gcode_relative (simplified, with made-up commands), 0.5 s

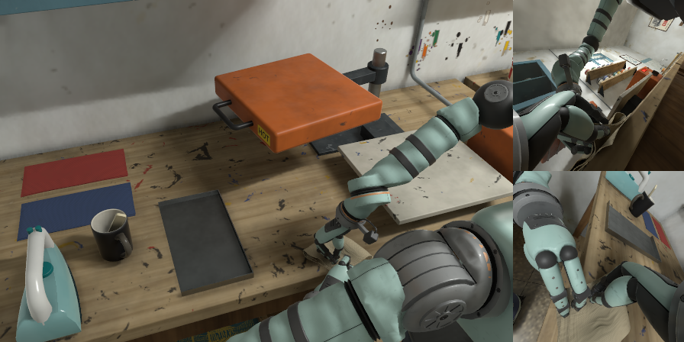R 370 169 16, -12 -20 -97, 49 84 -24, 0, tips 10 37 104, 18 38 104, 3 42 105. L 325 153 22, 58 -64 -50, -28 42 -86, 1, tips 12 -30 105, 18 -43 106, 3 -44 105. Camera -271 556 832, 75 -24 -61, -32 -95 -1

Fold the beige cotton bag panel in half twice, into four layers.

T1 G91 G1 X-0.3 Y-0.2 Z0.1
T2 G91 G1 X-1.3 Y-0.6 Z0.9 A0.0 B0.0 C0.0 S13.0
T2 M100 (thumb) -0.5 12.2 2.1
T2 M100 (index) 0.2 -15.4 2.2
T2 M100 (middle) 0.1 -10.8 0.7
